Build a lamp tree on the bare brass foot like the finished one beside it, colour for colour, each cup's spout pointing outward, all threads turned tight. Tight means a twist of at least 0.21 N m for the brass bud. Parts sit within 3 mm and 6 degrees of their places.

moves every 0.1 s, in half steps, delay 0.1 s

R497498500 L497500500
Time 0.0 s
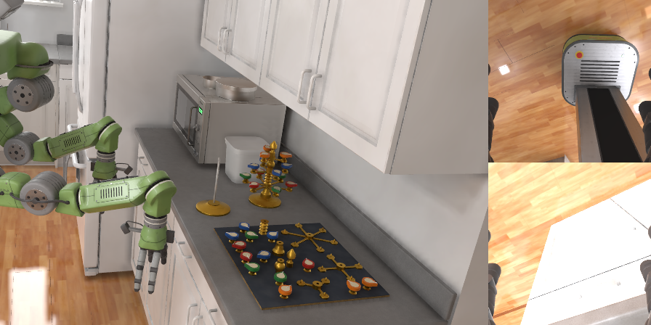C520 R462710574500600500509500600126t518426647i518574647m482574647r482426647e387663582 L405710678500600500492500400126t518574647i518426647m482426647r482574647e334674687

R497494500 L497494500
R497480500e503482500 L497480500e503482500
R497466500e503468500 L497466500e503468500
R499460501e503462500 L499462501e503462500
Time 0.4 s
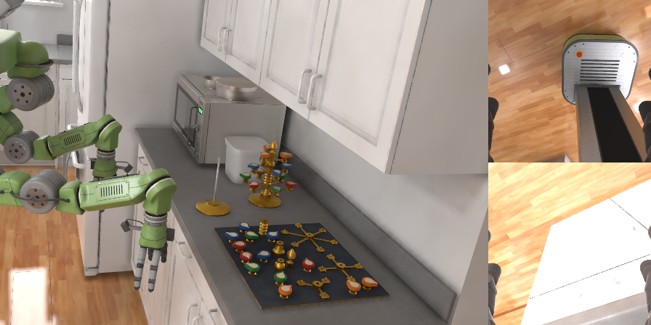C520 R462706574500600500509500600126t518426647i518574647m482574647r482426647e387659582 L405706678500600500491500400126t518574647i518426647m482426647r482574647e334671687

R497472500e500470500 L499472501e501472499
R497486500
hold
hold
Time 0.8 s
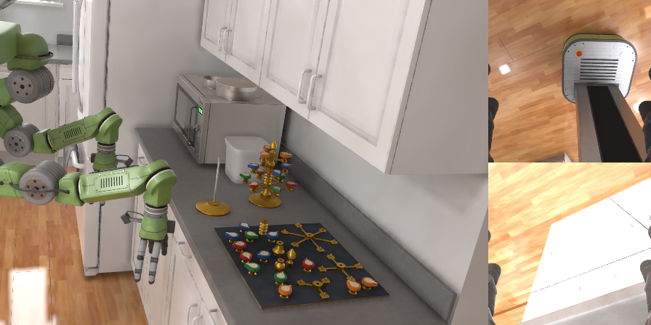C520 R462702574500600500509500600126t518426647i518574647m482574647r482426647e387655582 L405702678500600500492500400126t518574647i518426647m482426647r482574647e334667687

hold
L497498500
R497492497500506500500t500504500i500496500m500496500r500504500 L510498499
R496476484500524503500t500509500i500491500m500491500r500509500 L552500493
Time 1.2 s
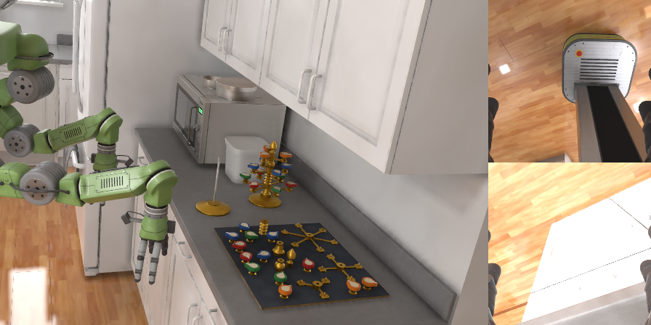C520 R462702574500600500510500599126t518427647i518573647m482573647r482427647e387655582 L406702678500600500491500400126t518574647i518426647m482426647r482574647e335667686

R495464469501546507500t500512500i500489500m500489500r500511500 L591502492
R495464452506570511500t500510500i500489500m500489500r500511500 L605504501500496500500
R492470441508588514500t500507500i500489500m500489500r500511500e519444462 L599506518500490497500
R488476436510594513500t500505500i500489500m500489500r500511500e516464456 L587510546500482497500e579502504
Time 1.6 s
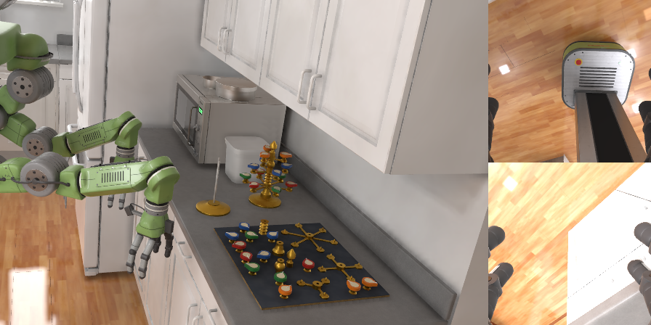C520 R461695565493600505554499584102t518440647i518559647m482559647r482441647e390645576 L426704678499600500495500400126t518574647i518426647m482426647r482574647e354668684

R485478436511596511500t500505500i500489500m500489500r500511500e512482452 L576510580500474497500e569494513
R484482435513596510500t500506500i500489500m500489500r500511500e505490451 L554512615500466497500e537494512
R485484436514596509500t500507500i500489500m500489500r500511500e496492450 L527514639500458497500e534500534
R484486438516596504500t500508500i500489500m500489500r500511500e486500452 L491518660501454499500e511506540
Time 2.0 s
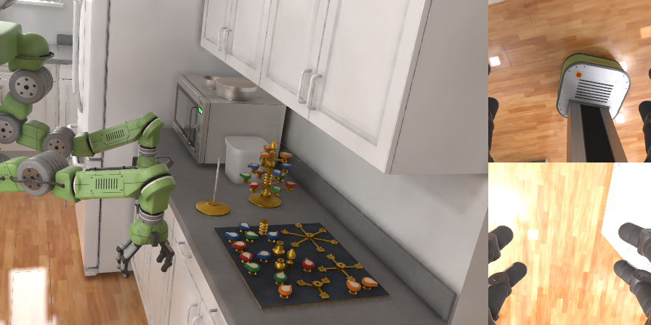C520 R459692553493598517592500539085t518446647i518547647m482547647r482453647e390642569 L438706695499600500513500401126t518574647i518426647m482426647r482574647e364666687

R484490438516596502500t500509500i500489500m500489500r500511500e475504457 L457518671501450499500e491512542
R485490436516596499500t500509500i500495500m500495500r500505500e466514463 L426518673501446499500e487508524
R484488438516596496500t500509500i500495500m500495500r500505500 L402518666501442499500
R482490439514596494500t500509500 L382520654503442500500
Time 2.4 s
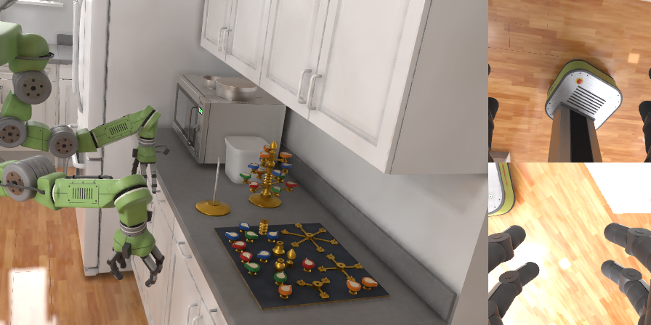C520 R456690539512595529593500462062t518459647i518537647m482537647r482463647e383644558 L426710734500600499553499415126t518574647i518426647m482426647r482574647e361668697

R484490438513596490500t500504499i500491498m500491498r500509498 L370520641503444500500
R484490438510596487500i500499500m500499500r500501500 L362518622504446501500
R484490438509596486500t500502500i500501500m500501500r500499500 L356518602503448503500
R485488439506596486500t500503500 L359516576501452501500
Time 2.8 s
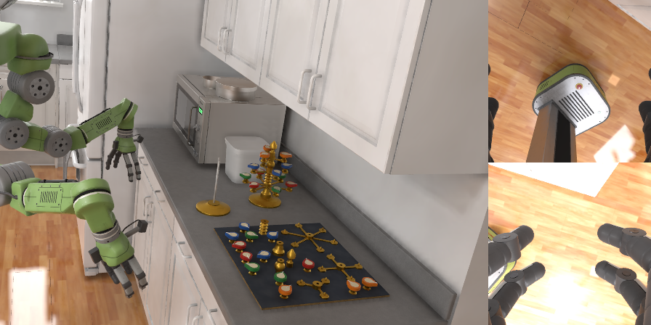C520 R454688525537591519546500411054t518463646i518533647m482533647r482467647e371649558 L398714759501600499581499441126t518574647i518426647m482426647r482574647e352671701

R486488440506590486500i500501500m500501500 L368516557501456501500
R488484448502572487500 L384514536503462503500
R489486457500550492500 L404510519503470503500
R493492476499524496500 L431506504501478501500
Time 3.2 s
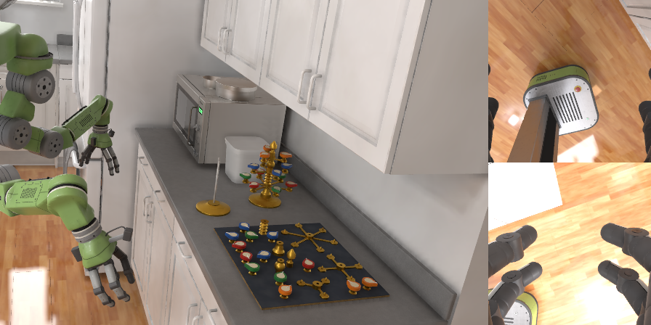C520 R452685515549587500498500400052t518466646i518534647m482534647r482466647e365652561 L377717768501600500593499463126t518574647i518426647m482426647r482574647e347672700

R497498491 L455504494500486503500
L477502494
hold
L497500500500500500500
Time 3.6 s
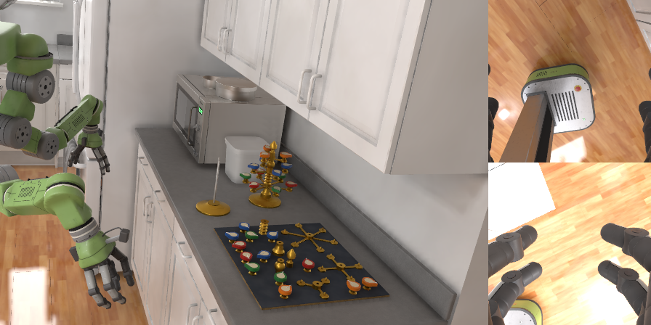C520 R452685512550587496492500400052t518466646i518534647m482534647r482466647e364652562 L369717767500600500596500471126t518574647i518426647m482426647r482574647e345673697

hold
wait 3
L497498500
R497498500
L496500501
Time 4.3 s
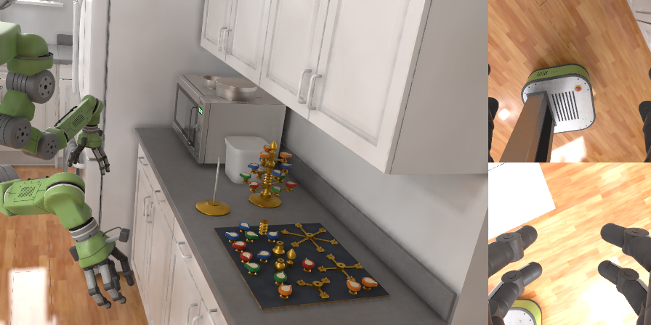C520 R452685513550587496492500400052t518466646i518534647m482534647r482466647e364653562 L369717767500600500596500471126t518574647i518426647m482426647r482574647e344673697

hold
hold
hold
B502500504
B508500514
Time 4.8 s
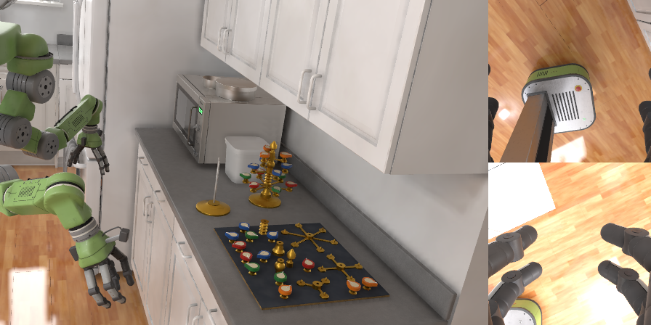C520 R452685513550587496492500400052t518466646i518534647m482534647r482466647e364652562 L369717767500600500596500471126t518574647i518426647m482426647r482574647e344673697

B516500527
B524501540
B530502551
B536502560
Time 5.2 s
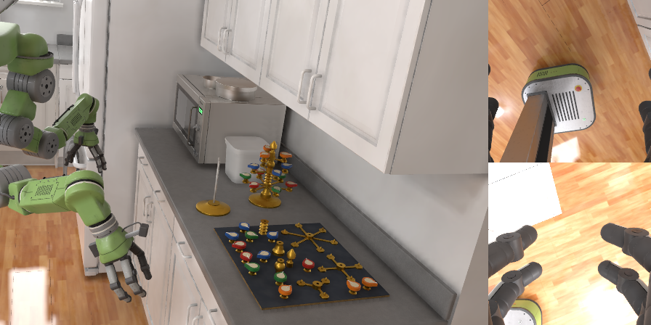C520 R468684524550586501501500400052t518466646i518534647m482534647r482466647e381652567 L364717771500600500598500480126t518574647i518426647m482426647r482574647e347673699

B540503568
B543503575
B545504579
B546504580
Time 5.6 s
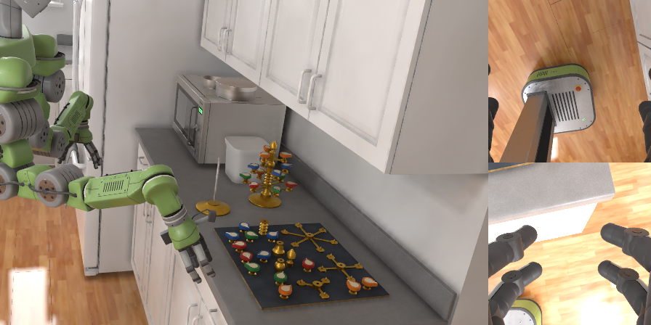C520 R506685558548587511521500402052t518466646i518534647m482534647r482466647e412652582 L354717778500600500600500500126t518574647i518426647m482426647r482574647e351673704

B547504579
B545503577
B541503571
B537503564
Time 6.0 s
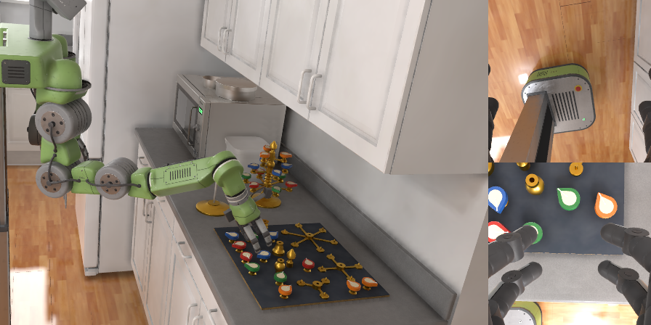C520 R539685604545587521543500410052t518466646i518534647m482534647r482466647e441652606 L341717784500600500597500522126t518574647i518426647m482426647r482574647e354673711

B532502555
B526501545
B518501532
B511500519
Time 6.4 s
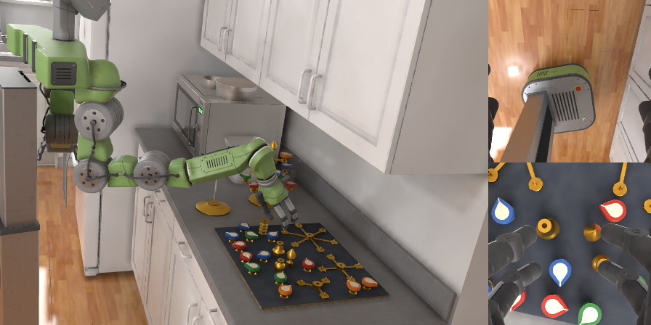C520 R554685638541587528556500417052t518466646i518534647m482534647r482466647e455652622 L331718786500600500593500537126t518574647i518426647m482426647r482574647e355673715

hold
hold
hold
hold
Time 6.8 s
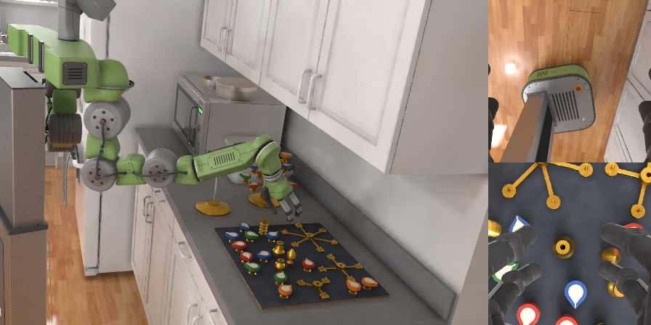C520 R555684642541587529558500418052t518466646i518534647m482534647r482466647e456652624 L329717785500600500592500539126t518574647i518426647m482426647r482574647e356673716

hold
hold
hold
hold
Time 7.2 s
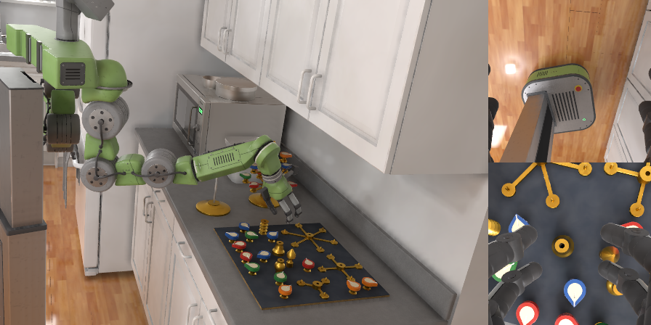C520 R556685642541587529558500418052t518466646i518534647m482534647r482466647e456652624 L329718786500600500592500539126t518574647i518426647m482426647r482574647e356673716

hold
R497514503509500489500
R500532508517500475500
R498554513523500466500
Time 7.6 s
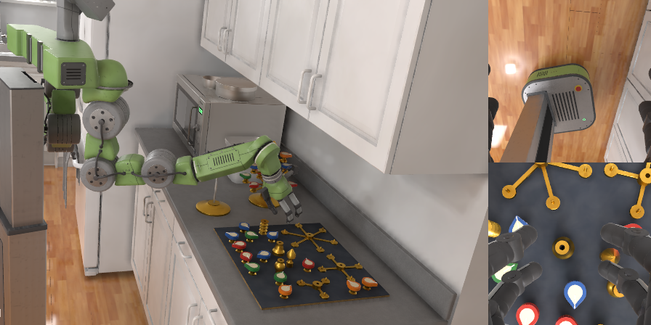C520 R556687643545584532558500418052t518466646i518534647m482534647r482466647e452657623 L329717786500600500592500539126t518574647i518426647m482426647r482574647e356673716

R498564513526500464500
R498572513526500464500
R498572510524502465500
R499562507522502471500
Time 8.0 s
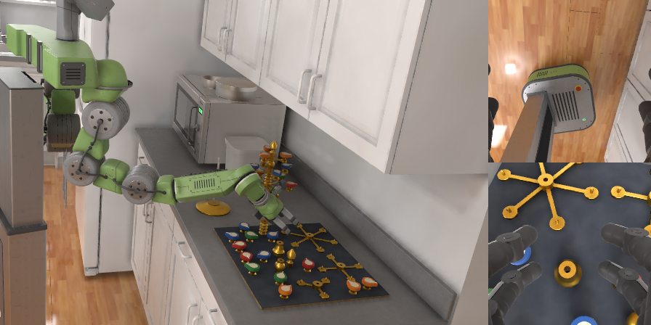C520 R557699647563563545558500418052t518466646i518534647m482534647r482466647e439671623 L329718786500600500592500539126t518574647i518426647m482426647r482574647e356673716

R499548507516502479500
R500526503507500487500
R497510500503500494500
hold
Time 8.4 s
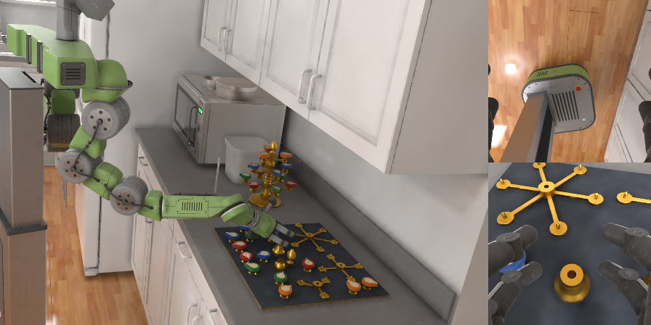C520 R557707648571551549557500418052t518466646i518534647m482534647r482466647e436677622 L329717786500600500592500539126t518574647i518426647m482426647r482574647e356673716

hold
R500514500
R500530500
R500540500
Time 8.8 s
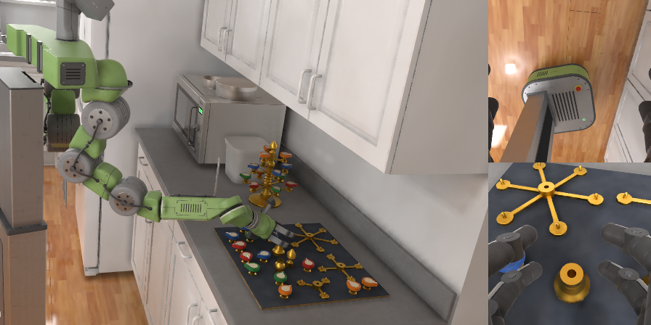C520 R557708648571550549557500418052t518466646i518534647m482534647r482466647e435677622 L329718786500600500592500539126t518574647i518426647m482426647r482574647e356673716

R500538500
R499536499
R499530499
R499516499
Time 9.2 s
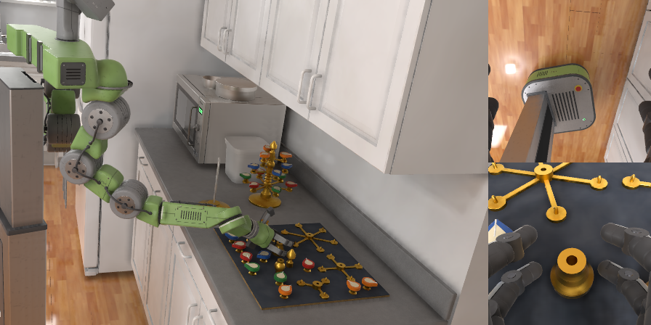C520 R557717648571550549557500418052t518466646i518534647m482534647r482466647e436680622 L329717786500600500592500539126t518574647i518426647m482426647r482574647e356673716

Re503516500
R497510500500500503500e500514500
Re500510500
hold
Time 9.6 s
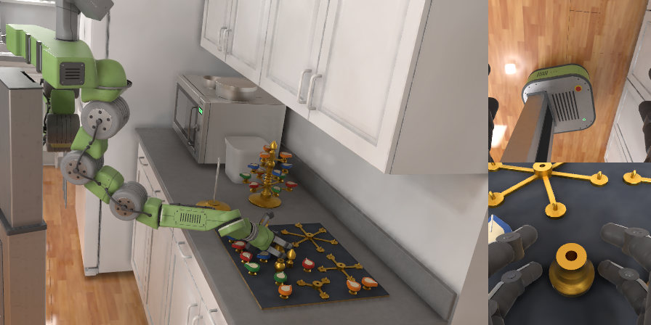C520 R557718648572549550557500418052t518466646i518534647m482534647r482466646e436682622 L329718786500600500592500539126t518574647i518426647m482426647r482574647e356673716

R499508499
R499502499
R499498499500500500500
R499496499
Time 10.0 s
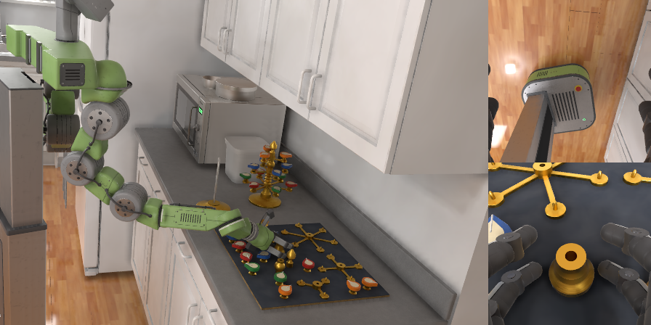C520 R557718648571550549557500418052t518466646i518534647m482534646r482466647e436682622 L329718786500600500592500539126t518574647i518426647m482426647r482574647e356673716

hold
hold
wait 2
Rm500491500r500510500
Rm500489501r500511501
